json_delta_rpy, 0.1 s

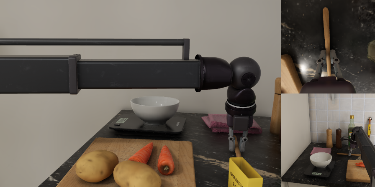R 911 -463 17, 19 18 -96, 71 -71 1, 11. Camera 273 -984 297, 55 82 -18, 83 -56 0

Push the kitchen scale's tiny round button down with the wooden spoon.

{"arm": {"position": {"x": -0.5, "y": 0.2, "z": 11.1}, "rotation": {"roll": 0.2, "pitch": -0.1, "yaw": 0.0}, "grip": 0.01}}
